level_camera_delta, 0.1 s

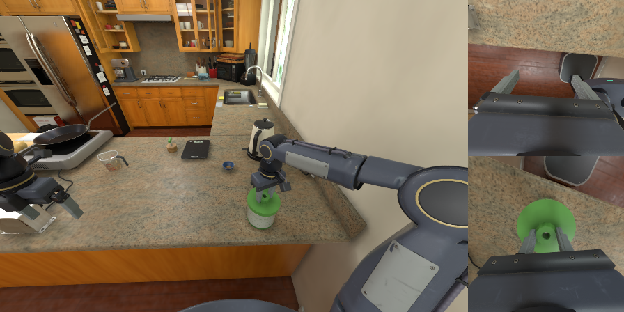R 116 478 380, -1 100 0, -91 -1 -41, 41. L -495 388 248, 0 100 0, 100 0 3, 110. Base. Head -2 37. Camera 1530, 0 60 80, 100 0 0

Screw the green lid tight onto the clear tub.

R500507500500500498489 L500500501500500500500 B500500500
